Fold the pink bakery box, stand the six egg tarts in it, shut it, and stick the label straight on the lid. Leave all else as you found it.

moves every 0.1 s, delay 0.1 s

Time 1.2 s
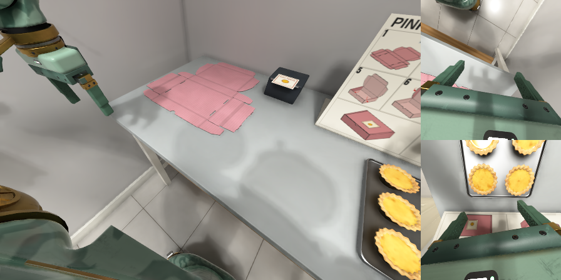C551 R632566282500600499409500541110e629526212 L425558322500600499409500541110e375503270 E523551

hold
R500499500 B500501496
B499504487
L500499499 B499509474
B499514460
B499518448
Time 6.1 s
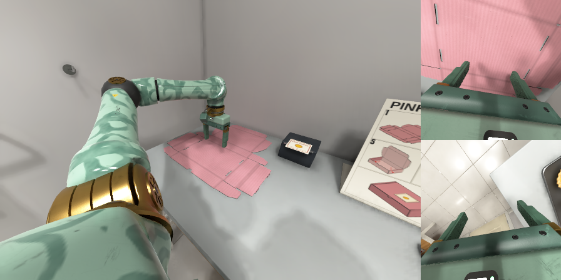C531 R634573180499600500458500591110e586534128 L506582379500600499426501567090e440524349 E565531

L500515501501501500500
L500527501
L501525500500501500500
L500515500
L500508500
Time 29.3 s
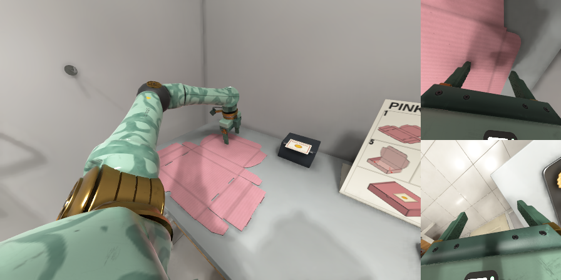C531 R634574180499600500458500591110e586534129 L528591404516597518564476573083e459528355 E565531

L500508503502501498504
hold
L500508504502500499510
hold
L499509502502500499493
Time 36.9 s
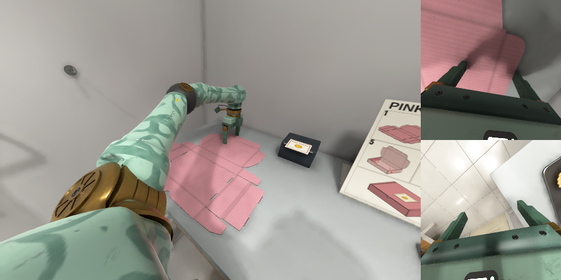C531 R634574180499600500458500591110e586534129 L527594406498600497566503575100e479529355 E565531

L498509499500500499500
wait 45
L498508499502500498500
L498507500504500496500
L498505500508500493505
L497503500511499490500
L496502499513499488500
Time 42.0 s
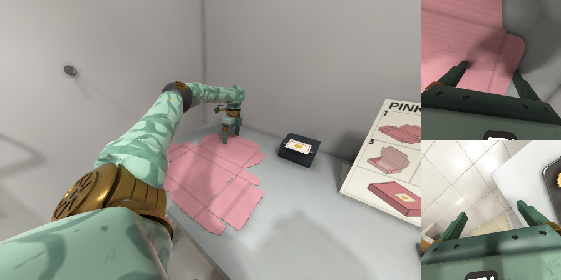C531 R634574180499600500458500591110e586534129 L527593405501600502566498575100e474528355 E565531

L496502499513500487505
L498504500509500491505
L498507501504500496505
L499508502502500498505
L500508503502500498505
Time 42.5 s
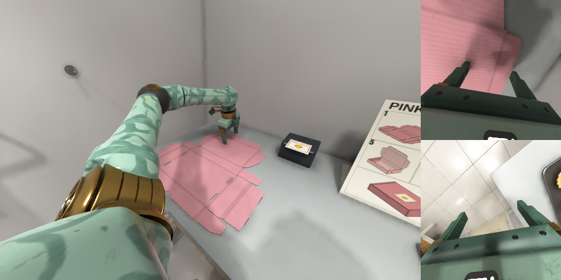C531 R634574180499600500458500591110e586534129 L526591404515598516565478573088e458530355 E565531

L500508503502500499504
hold
L500507503502500499510
L500506503502500498503
L500502502
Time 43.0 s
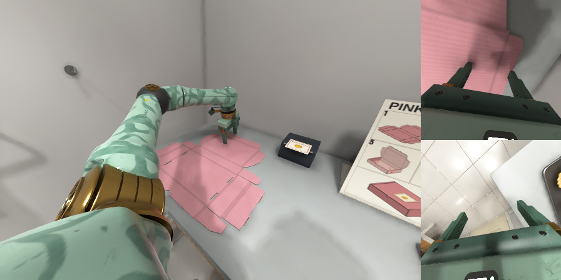C531 R634574180499600500458500591110e586534129 L526591404515597517565478573080e458530355 E565531

L499497500
L501496502
L504497504500500500524
L505500505495500505500
L506504505489501510508
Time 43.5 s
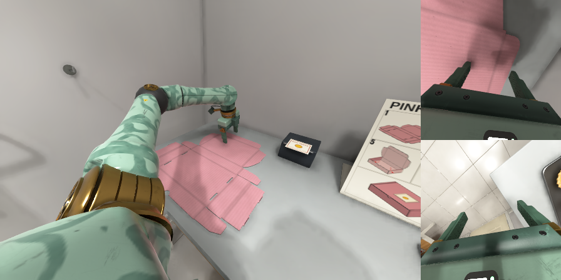C531 R634573180499600500458500591110e586534128 L527590404516597517564477573100e458529355 E565531

L505508503487501511500
L504510501489500509500
L501509500493500506500
L500507499496500504500
L499507500
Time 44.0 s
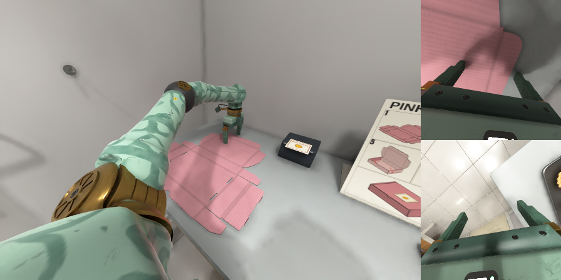C531 R634574180499600500458500591110e585534128 L529593406500600499567501575108e479528354 E565531

L499507500500500500495
L498508499
L498509499500500499495
hold
L499509500500500500495
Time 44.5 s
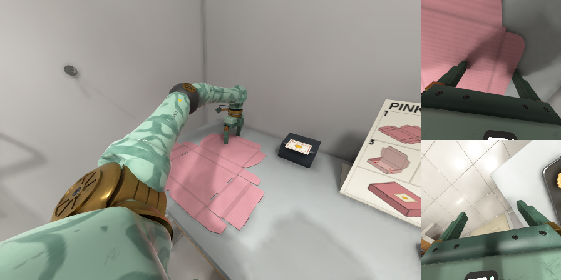C531 R634574180499600500458500591110e586535129 L529594406498600497567503574100e481528355 E565531

hold
hold
L499509500500500499495
hold
hold
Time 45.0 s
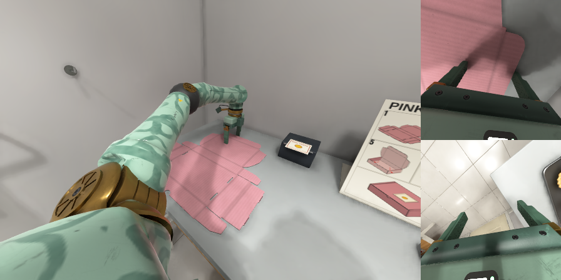C531 R634574180499600500458500591110e586534129 L529594406498600497567504574097e482528355 E565531

hold
L498509500500500499505
hold
hold
hold
L498509500501500500505
hold
hold
L498509499500500499500
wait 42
L496509500502500498504
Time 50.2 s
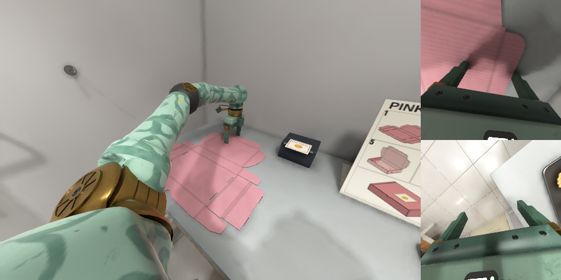C531 R634574180499600500458500591110e586534129 L529594406498600497567503574096e481528355 E565531

L495508501504500496500
L494505501509499492500
L494503501512499489500
L493503500514500487504
L494503500515500487504
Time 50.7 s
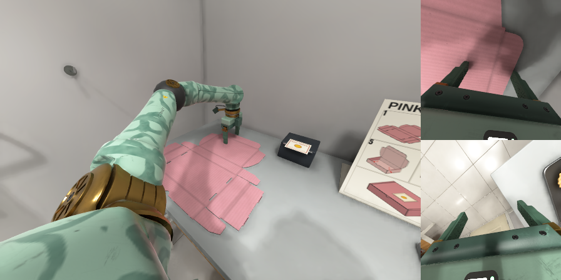C531 R634574180499600500458500591110e586535129 L528592405507599508566489575089e471527356 E565531

L496505501511500491504
L498508502505501496504
L499509503502501499490
L499509503502501499495
hold
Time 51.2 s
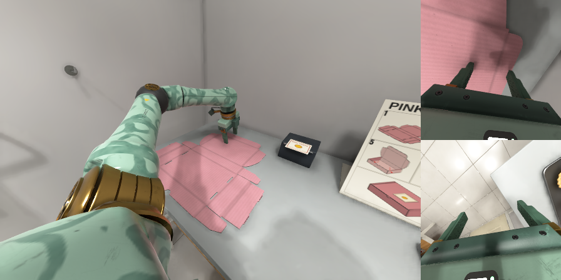C531 R634574180499600500458500591110e586534129 L527591404516597518564476573073e458530355 E565531

L499507503
L499502501
L499497500
L501496502
L503496504501500500531
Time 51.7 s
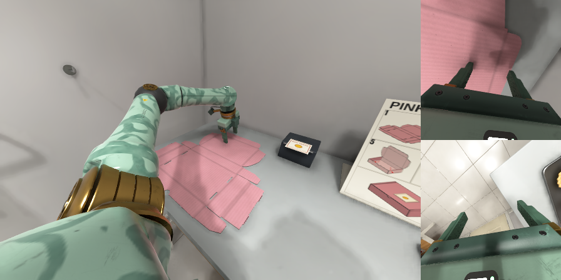C531 R634574180499600500458500591110e585534128 L526590404517597519564475572075e457530355 E565531

L504500505494500505500
L504504505488501511527
L504508503486501512500
L503510501488500510500
L501509500492500507500
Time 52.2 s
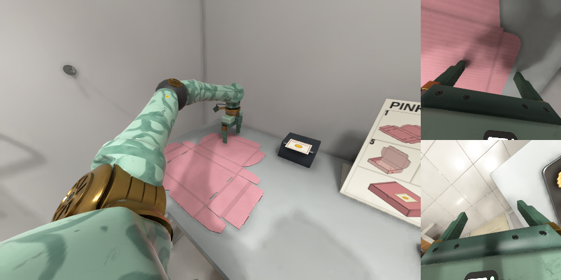C531 R634574180499600500458500591110e585534128 L528592406503600503567495574107e472526355 E565531

L500508500
L500506500499500501500
L499507500500500500495
L499508499
L498509498
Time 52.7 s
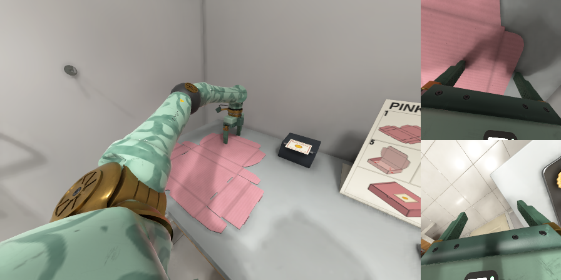C531 R634574180499600500458500591110e586534129 L529594406498600497567503574103e483528355 E565531

L499509499500499499495
hold
L499509500500499499495
hold
L499509500500499499495
hold
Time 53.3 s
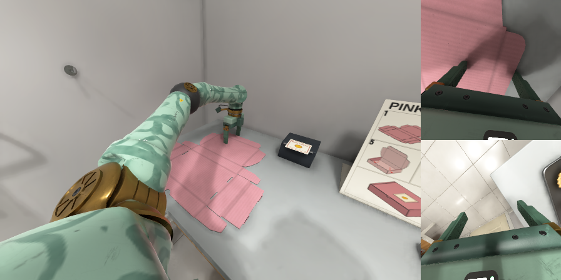C531 R634574180499600500458500591110e586534129 L528594406498600497567504574099e482528355 E565531

hold
hold
L499509500500500499505
hold
hold
L498509499501500499505
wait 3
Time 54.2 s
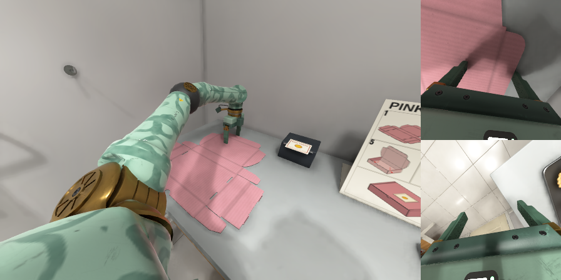C531 R634574180499600500458500591110e586534129 L528594406498600497567503574098e482528355 E565531

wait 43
L497509501502499498504
L495508502504499496500
L494506502508499493500
L494504502512499490500
L494503501514499487500
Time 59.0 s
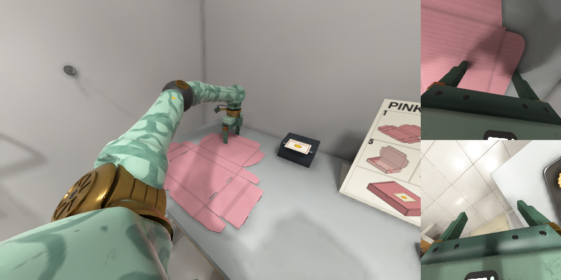C531 R634574180499600500458500591110e585534129 L528593406503600503567496574097e477527355 E565531

L495503501514500487504
L496505502510500491504
L497508502505501496504
L498509503502501498504
L499509504502501499504
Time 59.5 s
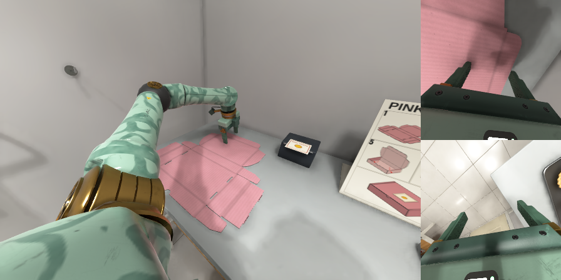C531 R634574180499600500458500591110e586534129 L527591405516597516564477573079e460528355 E565531

hold
L500507504503500499503
L500502502
L499497500
L501496502
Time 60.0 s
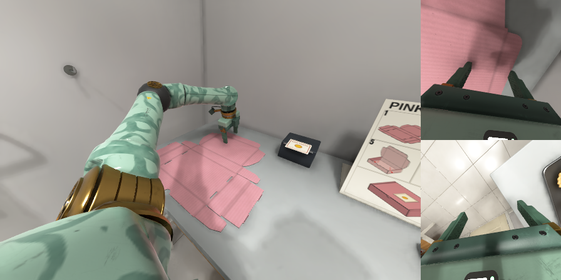C531 R634574180499600500458500591110e585534128 L527591405515597517564477573081e459528355 E565531

L503496504501500499525
L504500505495500504500
L503505504489500510500
L503508503487501512500
L502509501489501510503
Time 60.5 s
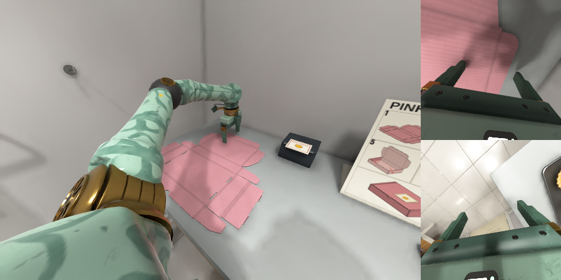C531 R634574180499600500458500591110e585534128 L528591407507599508566490575106e468525355 E565531

L501509500493500506500
L500508499496500503500
L500506499
L500507500500500500495
L499508500
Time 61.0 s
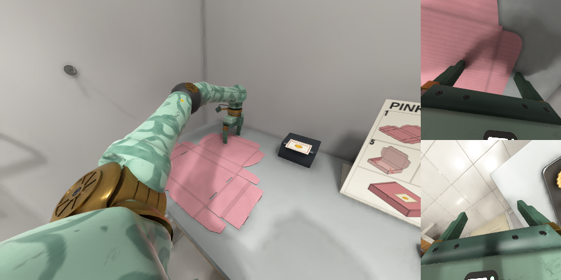C531 R634574180499600500458500591110e586534129 L528594407498600497567503574108e483528354 E565531

L498509499500499499495
hold
L499509500500499500495
hold
L499509501500499499495
